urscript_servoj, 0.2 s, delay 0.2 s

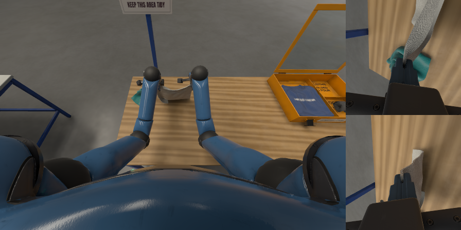R joints -12 27 105 -8 -100 83, 650 -128 230, 54 -3 -84, -82 -27 -51, 3. L joints -15 27 104 -8 -102 -80, 639 98 225, 50 1 -86, -86 3 -50, 4. Torso joints 679. Base. Head 0 60. Camera 97 0 788, 50 0 -87, 0 -100 0
servoj([-0.2045, 0.4699, 1.8248, -0.1378, -1.7415, 1.4488]) # right
rq_move(247) # right
servoj([-0.2600, 0.4739, 1.8135, -0.1387, -1.7725, -1.3989]) # left
rq_move(243) # left
set_torso([0.679])
set_base([0.000, 0.000, 0.0000])
set_head([0.0014, 1.0482])

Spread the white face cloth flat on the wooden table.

servoj([-0.1997, 0.4548, 1.9776, -0.1384, -1.7989, 1.5737]) # right
rq_move(248) # right
servoj([-0.2803, 0.4613, 1.9566, -0.1736, -1.8008, -1.3959]) # left
rq_move(255) # left
set_base([0.000, 0.000, 0.0001])
set_head([0.0028, 1.0464])
